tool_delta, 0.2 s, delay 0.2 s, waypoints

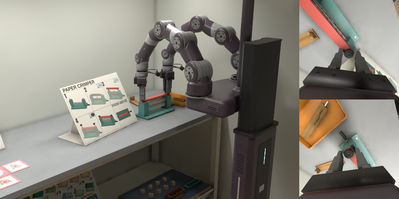R 106 653 2279, -1 100 -1, 36 0 -93, 39. L -41 651 2129, 1 100 0, -6 0 -100, 39. Base. Camera 777, 0 30 95, 100 0 0

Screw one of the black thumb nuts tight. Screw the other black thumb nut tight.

R501501500500500397500 L500500500500500397500 B500500500
